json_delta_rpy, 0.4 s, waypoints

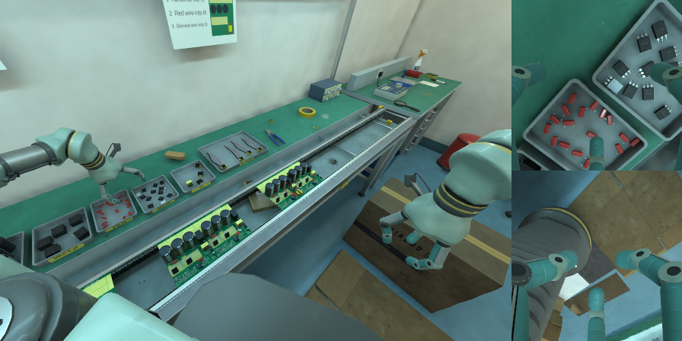R 412 -166 279, 1 0 -100, -14 -99 0, 45, tips 0 -31 146, 26 15 146, -27 15 147. L 376 700 139, 27 7 -96, 68 -72 14, 113, tips 0 66 146, 55 -32 147, -55 -32 147. Base. Head 22 42. Camera 97 73 681, 69 26 -68, 38 -93 3

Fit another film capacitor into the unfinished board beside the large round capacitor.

{"right": {"position": {"x": 0.7, "y": -0.4, "z": -0.4}, "rotation": {"roll": 0.2, "pitch": 0.1, "yaw": 0.0}, "thumb": {"thumb_x": 0.0, "thumb_y": -0.9, "thumb_z": 0.1}, "index": {"index_x": 0.9, "index_y": 0.8, "index_z": 0.0}, "middle": {"middle_x": -0.2, "middle_y": 0.5, "middle_z": 0.1}}, "left": {"position": {"x": -17.4, "y": -2.2, "z": -1.0}, "rotation": {"roll": -2.2, "pitch": 3.7, "yaw": 5.7}, "grip": 0.59, "thumb": {"thumb_x": 0.0, "thumb_y": -11.4, "thumb_z": 0.1}, "index": {"index_x": -15.8, "index_y": 9.0, "index_z": 0.2}, "middle": {"middle_x": 15.7, "middle_y": 9.5, "middle_z": 0.2}}, "base": {"forward": -0.6, "left": -0.5, "turn_left": 0.0}, "head": {"pan": -0.1, "tilt": 0.0}}
